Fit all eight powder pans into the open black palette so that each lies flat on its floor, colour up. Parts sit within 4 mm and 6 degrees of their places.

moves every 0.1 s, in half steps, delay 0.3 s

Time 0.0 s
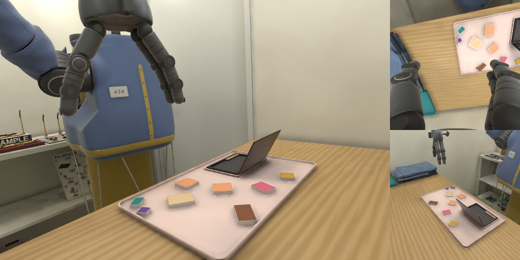C511 R475504347500600500581500558152t500408677i515590678m485590678e368396352

R500498503
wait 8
R502498504t500501500i500499500m500499500
R507502507t500509500i500491500m500491500
R515510511t500512500i500488500m500488500
R526518516502502501500t500511499i500489499m500489499
R536526521t500508499i500490499m500490499
R547534527500502500500t500507500i500489500m500489500
R554538531498504499500t500506500i500488500m500488500e560514489
R557540534500506500500t500506500i500488500m500488500e564514490
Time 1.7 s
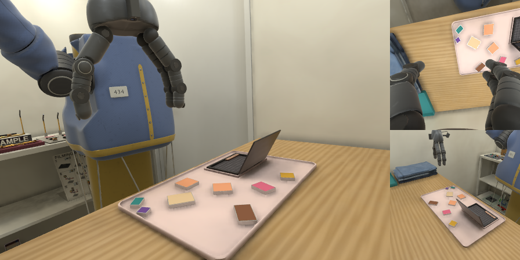C511 R480507350500600500582500557133t500421677i515577678m485577678e374398351

R558538532500506500500t500507500i500488500m500488500e563520488
R558540532498506499500t500508500i500488500m500488500e563524488
R558542532500508497500t500508500i500488500m500488500e563526488
R557542531501508498500t500509500i500488498m500488498e563526488
R557542531501506498500t500509500i500488492m500488492e565528492
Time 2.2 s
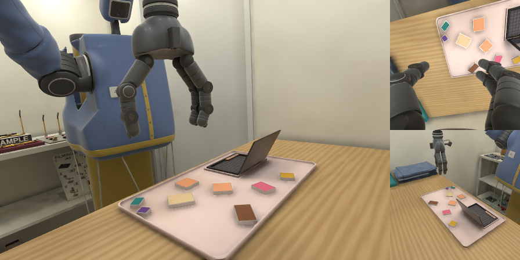C511 R494518357499600500584501554105t500431677i515559678m485559678e392402348

R558540529498506499500t500510500i500488487m500488487
R557542531498506499500t500510500i500488485m500488485
R558542532500506497500t500510497i500489490m500489490
R557542531501506498500t500512490i500497495m500497495
R557540531t500512485i500498498m500498498e566528503
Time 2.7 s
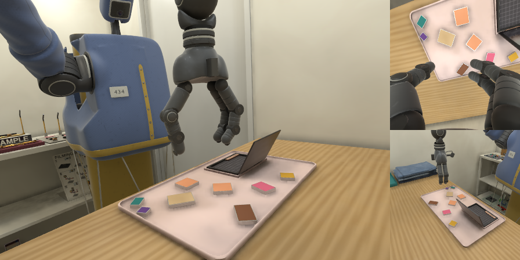C511 R510530365499600500588501548071t500445677i515538668m485538668e411408348

R558540532t500512485i500497499m500497499
R557540534498498499500t500510491
R554540534498496499500t500505500i500498500m500498500
R550538533498494499500t500502503i500494498m500494498
R547534531500492497500t500498500i500499500m500499500e554526514
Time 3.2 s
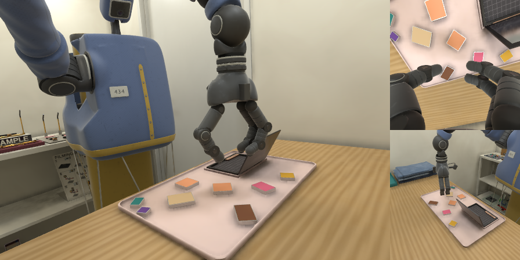C511 R526542372499600501589500545043t500465660i515530660m485530660e429416349

R539528528500492497500t500500497e545520513
R531520522500492497500t500502497i500502501m500502501e535518510
R517514514500494500500t500503499
R507510507
R504502505
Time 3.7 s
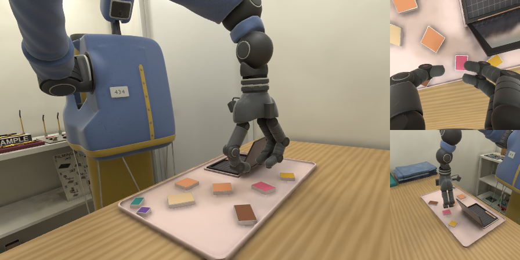C511 R538552380500600500586500551038t500467659i515528660m485528660e443421353

hold
hold
hold
hold
hold
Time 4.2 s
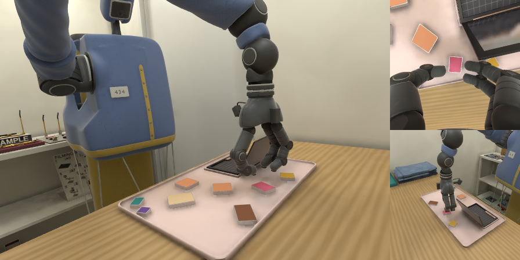C511 R540554381500600500585500552036t500470659i515528660m485528660e445422353

R500496503
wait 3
R504516501
R507532497
R504536498
R502528501500500497500
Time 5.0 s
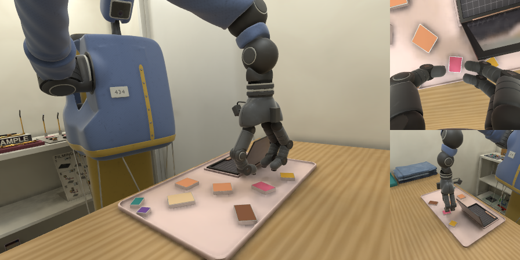C511 R540554381500600500585500552036t500470659i515528660m485528660e445423353

R500524503
R500520503t500504500i500496500m500496500e507514497
R500512503t500505500i500495500m500495500
R500504503
Rt500498500i500495500m500495500
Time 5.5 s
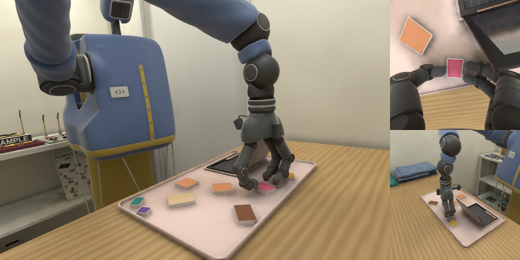C511 R541562381500600500585499552036t500470659i515528660m485528660e446428351

Rt500499500i500499500m500499500
R499500502t500502498i500499499m500499499
hold
Rt500504499i500498500m500498500
R500496503i500497500
R500492503m500497500
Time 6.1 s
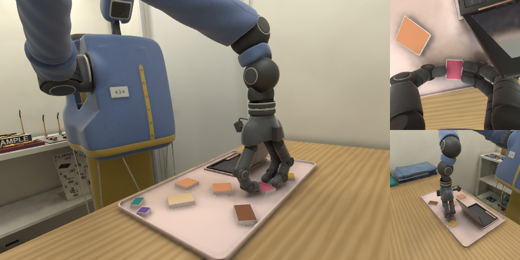C511 R541564381501600500585499552029t500473658i515524660m485524660e447429351

R502486501
R502480501t500504499i500497499m500497499
R500474503500502500500
R500466503t500505498i500496498m500496498
R506450502499504502500
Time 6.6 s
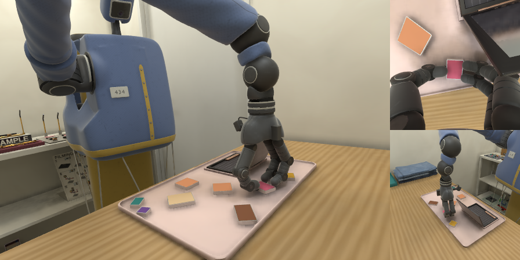C511 R541562380501600500585499552028t500473659i515523660m485523660e446427352

R510434503499506502500t500506497i500495498m500495498e498466516
R516416509500510500500e496456522
R516406519500512500500e495454524
R511410543e501458526
R505426565e506462526
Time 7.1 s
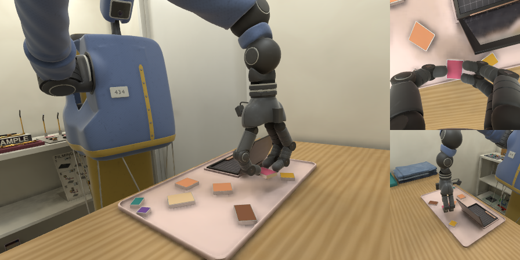C511 R542552380500600500587500550028t500474659i515523660m485523660e445422354

R494454584500494500500e510472524
R484482597502486501500e515484521
R479504601502482501500
R479520601502480501500
R483534596500478500500
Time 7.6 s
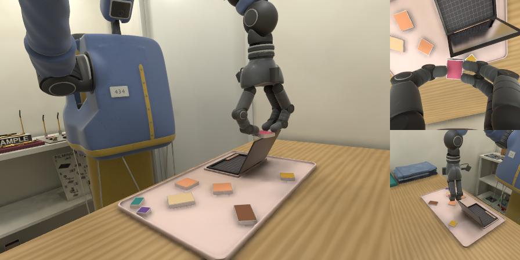C511 R543531396501600500588499547027t500474659i515523660m485523660e445409362

R485542593500476500500e542516520
R489550591502478501500e548520522
R494556587502480501500
R501558577500482500500
R507558566500484500500
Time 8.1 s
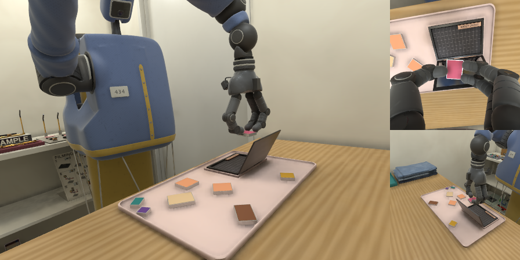C511 R539538419501600499578500562027t500474659i515523660m485523660e453411366

R510550551501488498500
R510540537501492498500e535528513
R506526522e523518509
R503516512500498500500e512514504
hold
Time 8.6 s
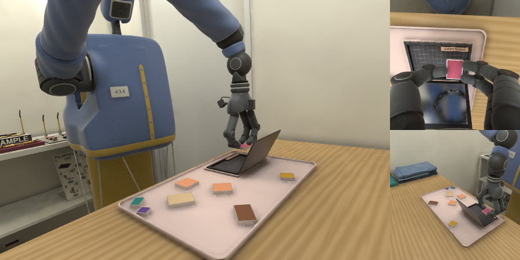C511 R540555439500600500567500574027t500474659i515523660m485523660e469420373

hold
hold
R500498503
R500500503
R499504504
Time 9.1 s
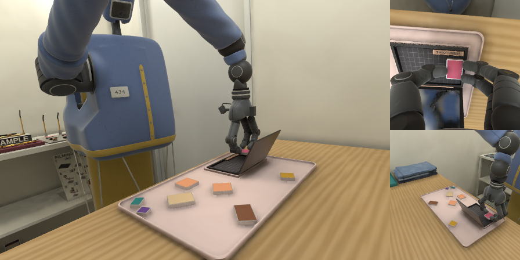C511 R540558441500600500566500575027t500474659i515523660m485523660e471421374

R498508506500502500500
R498508506
R499506504
R500506503
R502508501
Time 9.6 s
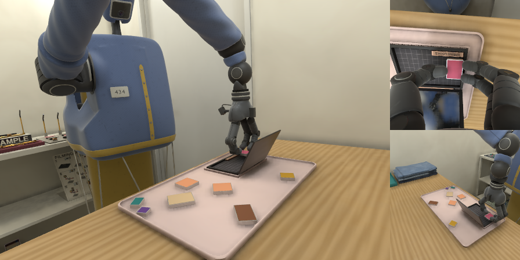C511 R540560441500600500566500575027t500474659i515523660m485523660e471423374

R500508503
R499508504t500505498i500496498m500496498
R499506504t500502499i500499499m500499499
Rt500499500i500501500m500501500
R499500502t500498500i500503500m500503500
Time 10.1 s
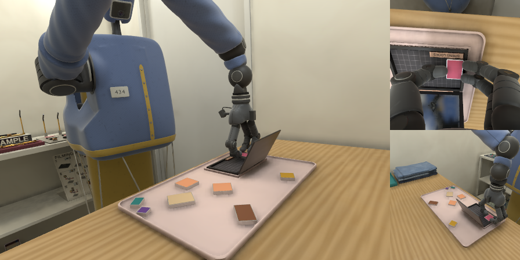C511 R540562441500600500566500575027t500473659i515523660m485523660e472425374

Rt500496500i500504500m500504500
Rt500498500
Rt500499500m500503500
R500498503i500501500
R500490503
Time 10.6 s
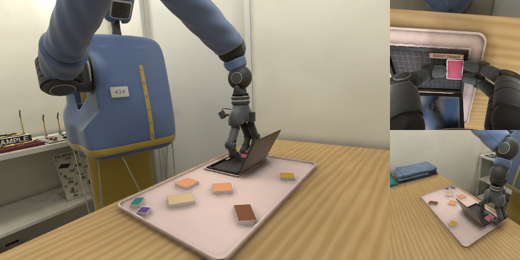C511 R540563441500600500566500575034t500470659i515527660m485527660e473425373

R499480502500498500500t500506500i500496500m500496500
R492472494500492500500i500495500m500495500
R482472484500482500500e473472490
R465474470500468500500t500501499i500499500m500499500e460468481
R452478458500456500500i500499500m500499500e447468471
R439484444500448500500t500499499i500498499e432470464
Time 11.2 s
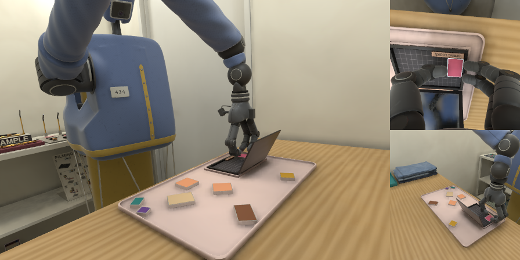C511 R539559440500600500563500578026t500475659i515524660m485524660e469421373

R432486437500442500500t500499500i500499500m500500501e425470461
R431488435500438500500t500500501m500499500e422472461
R429490434499438502500e421474463
R429492434499438502500i500501500e420480464
R429492434499438502500e417480465
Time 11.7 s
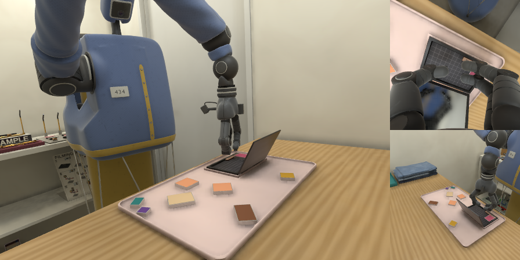C511 R526555428501600500528500596025t500475658i515522660m485523660e455413365

R427496433500438500500e416482469
R427496433500438500500
R427496433499438502500
R426498432499438502500e411492473
R429500431499440502500e410492475
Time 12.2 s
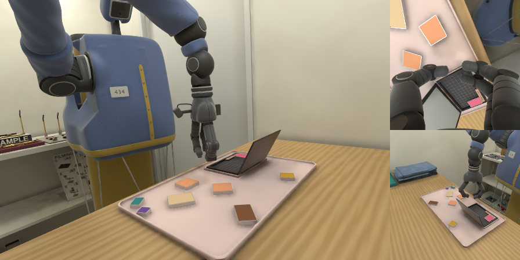C511 R504553408501600500465500594025t500476659i515523660m485522660e427406354

R427500433500440500500e408496478
R427500433500438500500
R427502433497440500500
R432506437497444500500e402546459
R439510444500448500500e396584442
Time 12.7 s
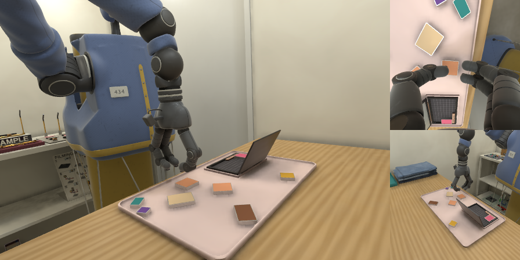C511 R485553389501600501420500559025t500476659i515523660m485522660e401404348

R449516454500458500500e410590447
R465516467497470500500e442572464
R482514484496482502500e475544480
R495510496497492500500
R499506502499498502500
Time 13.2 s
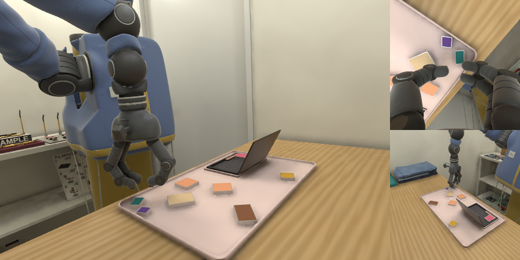C511 R468556373501600501401501517025t500476659i515523660m485522660e377421336

hold
hold
hold
R502508501
R502518501
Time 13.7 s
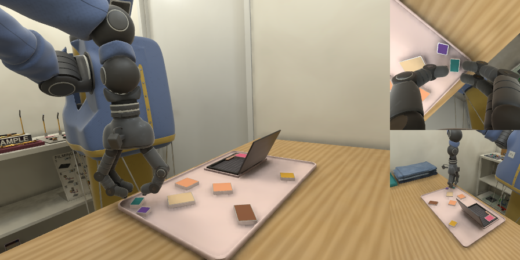C511 R466559371500600500401500511025t500476659i515523660m485522660e377423335

R502522501
R502518501t500504500i500496500m500496500
R500510503t500505500i500495500m500495500
R500504503t500505500m500495500
Rt500504500i500496501m500495500
